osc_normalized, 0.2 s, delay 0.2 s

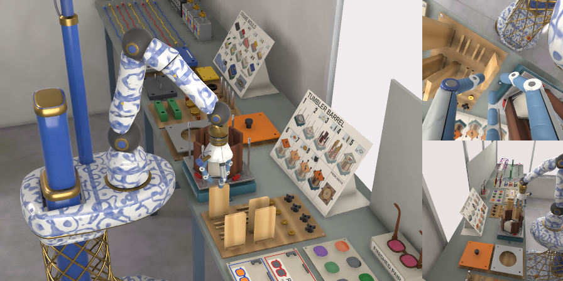R 329 -167 150, 0 0 -100, 1 100 0, 34, tips 0 -25 147, 22 12 147, -21 13 146. Base. Camera -224 -1748 1349, 27 80 -53, 95 -32 0

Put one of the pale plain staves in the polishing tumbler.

[0.002, -0.001, -0.062, 0.000, 0.000, 0.000, 0.52, 0.000, 0.000, 0.000, 0.000, 0.000, 0.000, 0.000, 0.000, 0.000, 0.000, 0.000, 0.000]
